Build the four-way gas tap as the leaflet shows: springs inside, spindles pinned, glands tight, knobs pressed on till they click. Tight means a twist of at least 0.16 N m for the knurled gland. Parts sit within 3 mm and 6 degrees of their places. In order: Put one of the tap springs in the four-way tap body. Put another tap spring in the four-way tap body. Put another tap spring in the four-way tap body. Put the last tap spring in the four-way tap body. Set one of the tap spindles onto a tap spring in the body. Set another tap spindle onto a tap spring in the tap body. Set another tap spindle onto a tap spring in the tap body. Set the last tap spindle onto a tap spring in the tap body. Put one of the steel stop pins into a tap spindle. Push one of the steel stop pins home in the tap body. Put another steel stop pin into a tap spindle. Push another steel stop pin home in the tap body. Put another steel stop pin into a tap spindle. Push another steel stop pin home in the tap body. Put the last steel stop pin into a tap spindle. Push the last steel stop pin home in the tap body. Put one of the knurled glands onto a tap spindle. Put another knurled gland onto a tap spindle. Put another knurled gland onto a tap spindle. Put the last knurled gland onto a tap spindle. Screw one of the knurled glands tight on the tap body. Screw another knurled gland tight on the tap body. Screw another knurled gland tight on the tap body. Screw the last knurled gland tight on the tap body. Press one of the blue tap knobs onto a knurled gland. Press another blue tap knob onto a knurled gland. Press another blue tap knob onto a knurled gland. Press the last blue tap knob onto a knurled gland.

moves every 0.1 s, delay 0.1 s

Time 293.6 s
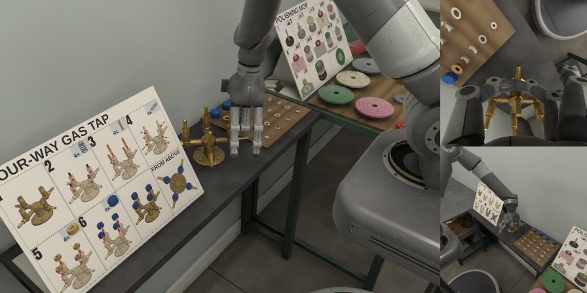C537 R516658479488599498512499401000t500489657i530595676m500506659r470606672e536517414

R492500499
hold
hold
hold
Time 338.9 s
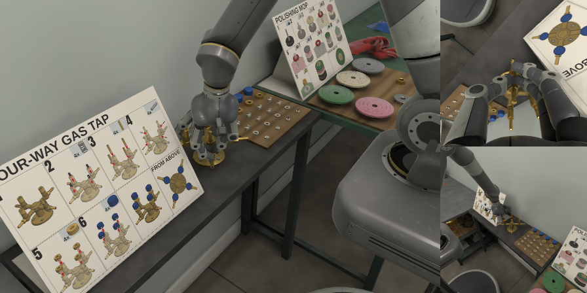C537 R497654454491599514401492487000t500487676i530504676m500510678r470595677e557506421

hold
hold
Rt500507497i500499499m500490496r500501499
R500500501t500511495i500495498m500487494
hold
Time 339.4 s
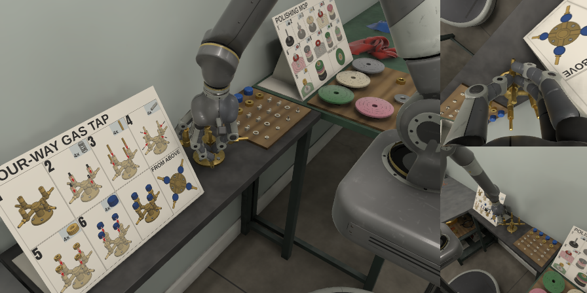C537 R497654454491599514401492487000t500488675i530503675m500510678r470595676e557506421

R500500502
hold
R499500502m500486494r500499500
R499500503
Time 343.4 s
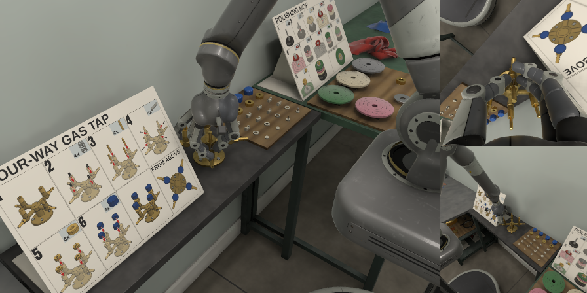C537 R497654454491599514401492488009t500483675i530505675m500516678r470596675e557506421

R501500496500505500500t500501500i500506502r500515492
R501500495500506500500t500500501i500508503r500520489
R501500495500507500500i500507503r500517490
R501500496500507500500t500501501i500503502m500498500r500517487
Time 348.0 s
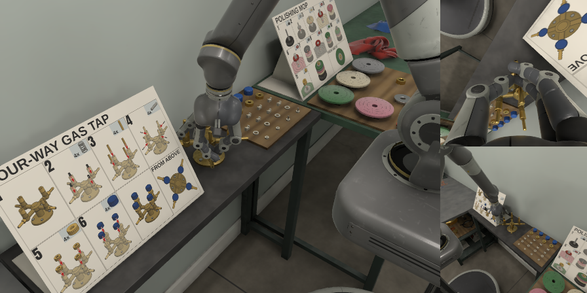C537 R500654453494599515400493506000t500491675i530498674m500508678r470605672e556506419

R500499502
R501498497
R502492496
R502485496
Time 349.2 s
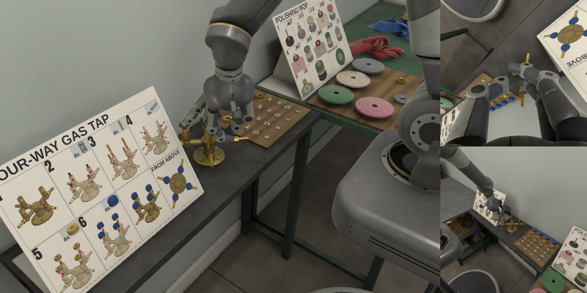C537 R509638453500597525402504482000t500491675i530498674m500509678r470605672e569497407

R515494504507485491500
R514494504506486491500
R513495505505486490500
R513497506506486489500
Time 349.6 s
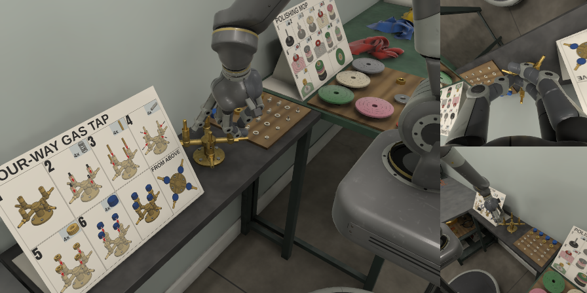C537 R516635455506594534410520461000t500491675i530498674m500509678r470605672e571496404

R513499507506487489500
R512500507505487489500
R512501509505487489500
R512501510505487488500
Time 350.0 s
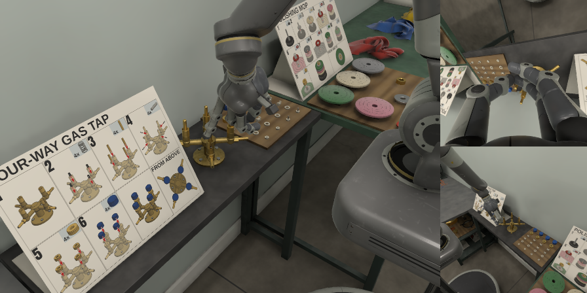C537 R522634458513589544425537446000t500491675i530498674m500509678r470605672e570497404

R512502510504487488500
R512502510504487488500
R512503510504488487500
R512503510504488487500t500508496i500501501m500490496r500501499
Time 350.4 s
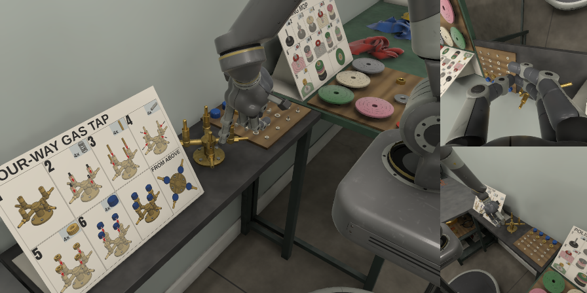C537 R527635463519583552446553435000t500491675i530498674m500509678r470605672e566498405

R511503511504488487500t500509496m500489496r500502499
R512504511503488486500t500508497i500502501m500490496r500502499
R512504512503488486500t500510496i500499500m500489495
R512505512503489486500m500488495r500503498
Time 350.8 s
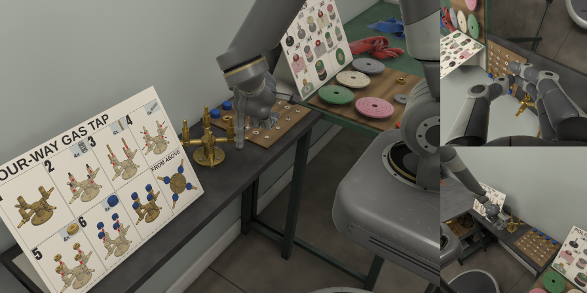C537 R533637468525576560472565430000t500491675i530499674m500509679r470605672e561500407

R512505511503489486500t500506497i500502501m500492497r500506496
R511505511503489486500t500500499i500509502m500498498r500511492
R511505512502490486500t500494501i500514504m500503500r500517487
R512505513502490485500t500495501m500502499
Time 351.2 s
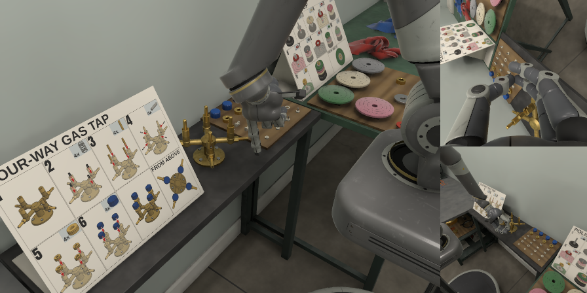C537 R538639474530567568499571430000t500490675i530503676m500510678r470613667e554504410

R511506512502490485500t500495501i500508502m500503500
R511506512502490485500i500505501
R511506513502490485500t500497500i500503500m500502500r500504497
R511506513502490485500m500502500
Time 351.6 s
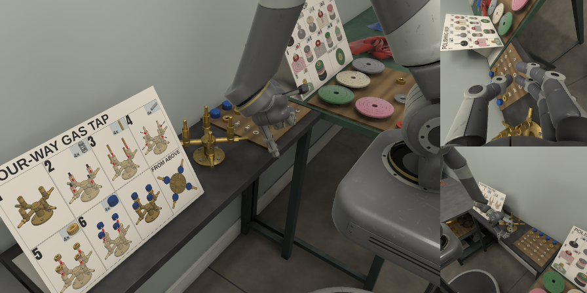C537 R543641480534558574526570433004t500485676i530513678m500513678r470622659e546509412

R511506512502490485500r500502498
R510506512502491485500t500498500i500501500
R510506512502491485500t500499500m500501500
R510506512503490484500t500499500i500502500m500501500
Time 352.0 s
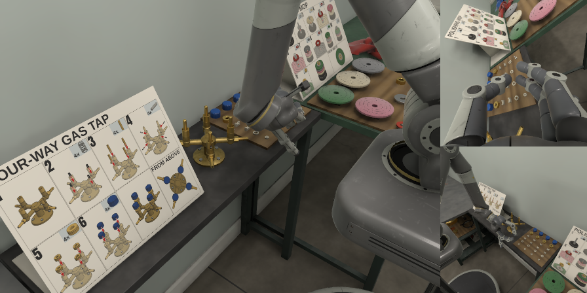C537 R548644486535548581552562441007t500483676i530514678m500514678r470625657e537516414

R510506513503490485500t500499500i500501500
R509507514502491485500i500502500m500501500
R509507515502491485500t500499500i500501500m500501500
R508507516502490485500t500498500i500501500m500502500
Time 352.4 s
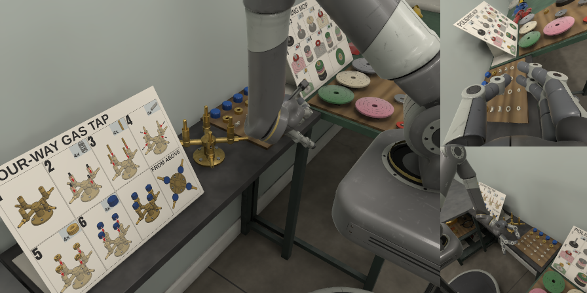C537 R552647492533537587573548452009t500483676i530516678m500515678r470625657e527526415

R508507518502490485500i500501500e480526506
R508507519503490485500
R508509521503490485500
R507510520502491486500
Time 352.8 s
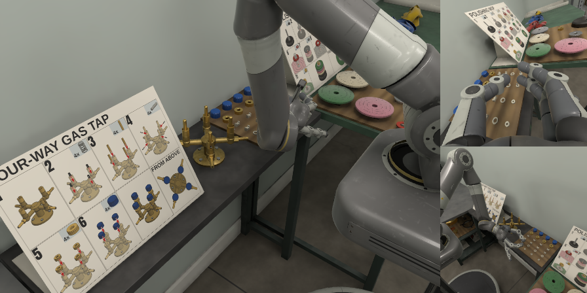C537 R556650501527527593589530466013t500481676i530517678m500517678r470625657e518539417

R505506512501494492500
R502501504
hold
hold
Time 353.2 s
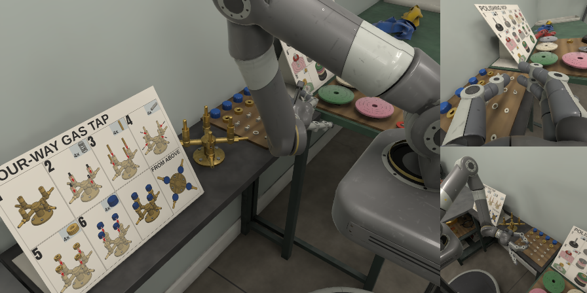C537 R557651505522523595594521473013t500481676i530517678m500517678r470625657e515544418

R503507510501495494500
R505514519502490488500
R504520519503488487500e482550508
R503523514503487488500
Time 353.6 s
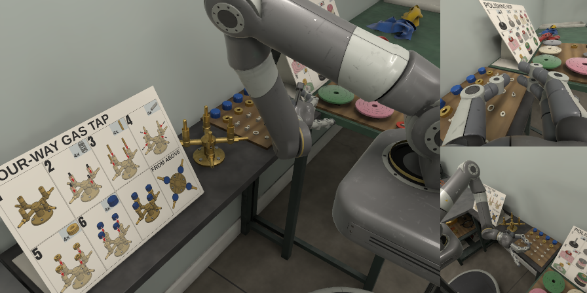C537 R558655511515519597598511483013t500481676i530517678m500517678r470625657e510558420

R502524509502489492500
R500523504501492496500
R500519501501494498500
R500513500
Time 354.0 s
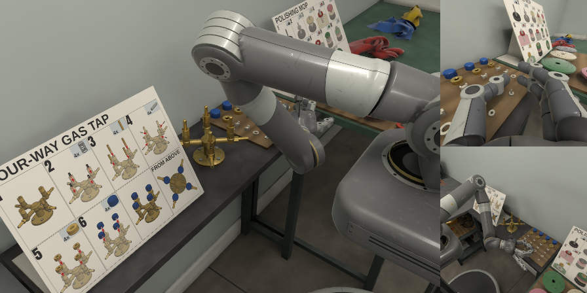C537 R559666514503515599600500497013t500481676i530517678m500517678r470625657e505577421

R500509501500498500500
R500507502
R500506502
R500506502
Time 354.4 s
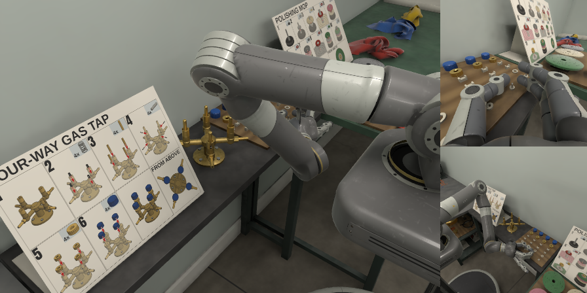C537 R558670515500515599600500500013t500481676i530517678m500517678r470625657e505582421

R500505501
R500504501
R500502501
R500502501
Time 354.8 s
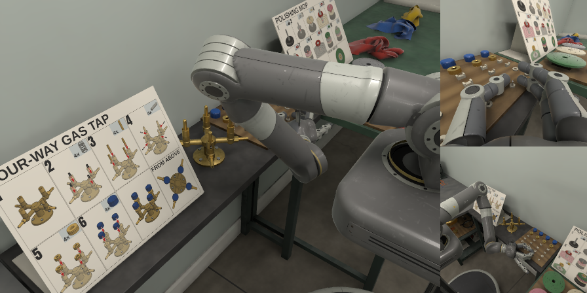C537 R558672515500515599600500500013t500481676i530517678m500517678r470625657e505583422

R500501500
hold
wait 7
R499500500t500501499i500498499m500498499
R499501500t500506498i500495498m500495498r500496503
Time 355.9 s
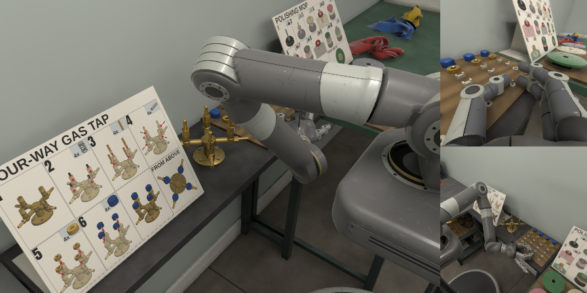C537 R558672515500515599600500500013t500481676i530517678m500517678r470625657e505584422

R499501499t500502499i500498499m500498499r500499501
Rt500506498i500496499m500495499r500495504
Rt500509497i500493498m500493498r500492506
Rt500510496i500492497m500492497r500492506
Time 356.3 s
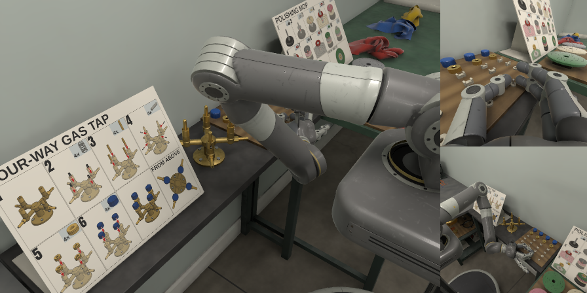C537 R558672515500515599600500500004t500485674i530513677m500513677r470622659e505584422

Rt500496502i500503502m500503502r500505496
Rt500498501i500503501m500499500r500505496
Rt500502500i500501501m500496499r500497503
Rt500503499m500497499
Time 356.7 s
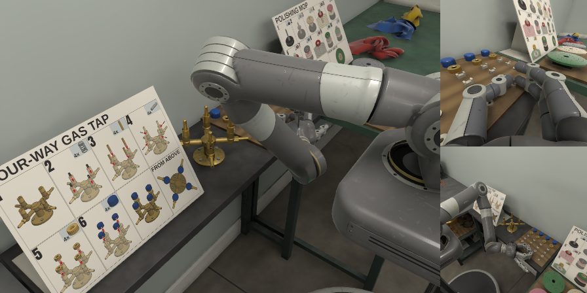C537 R558672515500515599600500500003t500486674i530512677m500512677r470622659e505584422

Rt500502500i500499500r500492506
Rt500500501m500499500r500492505
Rt500499501i500502501m500500501r500496503
Ri500501501m500499500r500496502
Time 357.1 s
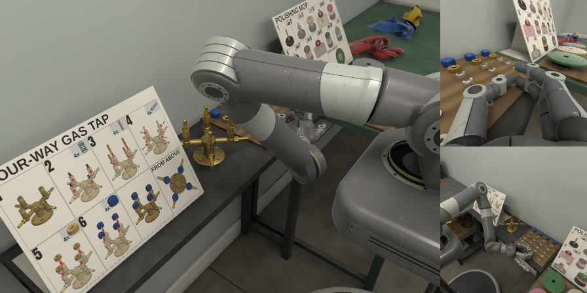C537 R558672515500515599600500500002t500487675i530510677m500512677r470611667e505584422

Rt500503499i500498500m500496499r500495503
Rt500505498i500497499
Ri500496499m500495499r500492505
Rt500505498m500495498r500492505
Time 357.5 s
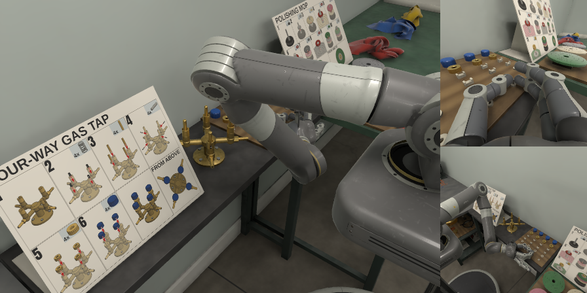C537 R558672515500515599600500500000t500487675i530509677m500511678r470607670e505584422

Rr500492504
hold
Ri500499500r500497501
Rr500497501
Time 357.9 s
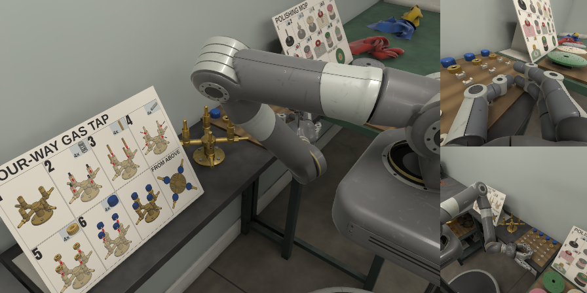C537 R558672515500515599600500500000t500488675i530506676m500511678r470595676e505584422

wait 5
Rm500494498
Rr500499501
hold
hold
hold
Rt500504499m500495498
Rt500502499m500498499
Rt500499500m500501500
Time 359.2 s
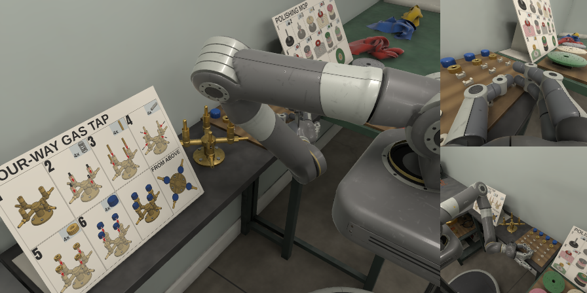C537 R558672515500515599600500500000t500488675i530506676m500511678r470595677e505584422

Rt500498500i500502500m500502500
Rt500497500i500504500m500503500
Rt500496500i500504500m500503500
Rt500497500i500504500m500503500r500502499
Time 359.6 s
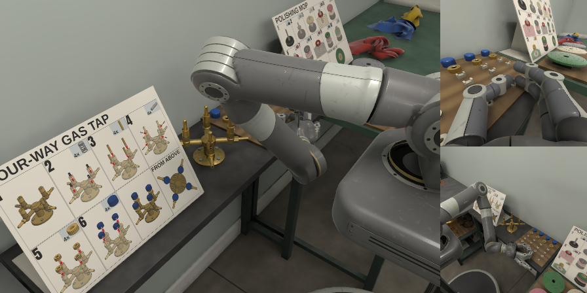C537 R558672515500515599600500500005t500485675i530509676m500514678r470595677e505584422

Ri500505501r500516491
Rt500498501i500505502m500502500r500517491
Rt500498501i500505501r500517490
Ri500503501r500516489
